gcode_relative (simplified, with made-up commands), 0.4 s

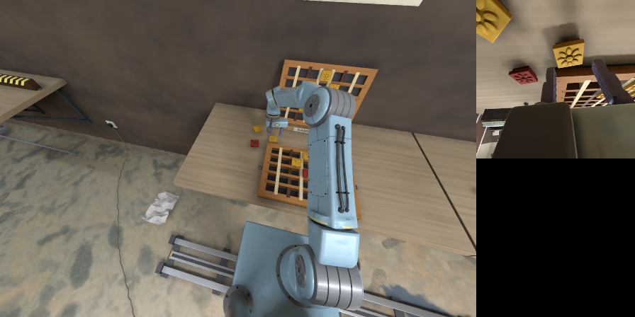R 634 183 51, -17 -4 -99, 18 -98 1, 51. Base. Camera 11 202 656, 57 14 -81, 24 -97 0

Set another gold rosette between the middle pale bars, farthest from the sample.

G91 G1 X0.0 Y0.5 Z-2.7
